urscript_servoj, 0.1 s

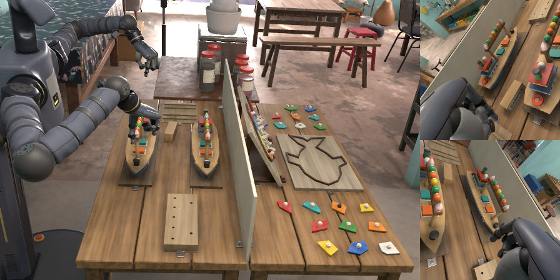R joints 77 73 -57 128 90 -72 15, 434 -227 242, 0 0 -100, 77 64 0, 47, tips 15 4 124, 15 89 126, 7 44 74, -10 40 66, -22 39 59. L joints 110 86 -92 122 102 -67 -3, 434 310 251, 1 -1 -100, -77 64 -1, 0, tips 21 -44 80, 17 -48 124, 6 -44 74, -10 -40 66, -22 -38 60. Torso joints 653. Camera 467 -1463 914, 13 87 -48, 99 -11 6
servoj([1.3439, 1.2807, -1.0035, 2.2390, 1.5714, -1.2591, 0.2686]) # right
rq_move(129) # right
set_thumb([0.015, 0.004, 0.124]) # right
set_index([0.015, 0.089, 0.126]) # right
set_middle([0.007, 0.044, 0.074]) # right
set_ring([-0.010, 0.040, 0.066]) # right
set_little([-0.022, 0.039, 0.059]) # right
servoj([1.9114, 1.5035, -1.6046, 2.1242, 1.7856, -1.1650, -0.0481]) # left
rq_move(255) # left
set_thumb([0.021, -0.044, 0.080]) # left
set_index([0.017, -0.048, 0.124]) # left
set_middle([0.006, -0.044, 0.074]) # left
set_ring([-0.010, -0.040, 0.066]) # left
set_little([-0.022, -0.038, 0.060]) # left
set_torso([0.653])

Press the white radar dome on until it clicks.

rq_move(130) # right
set_index([0.015, 0.089, 0.125]) # right
set_middle([0.007, 0.044, 0.075]) # right
set_little([-0.021, 0.039, 0.060]) # right
servoj([1.8968, 1.5101, -1.6131, 2.1219, 1.7796, -1.1517, -0.0701]) # left
set_index([0.017, -0.048, 0.125]) # left
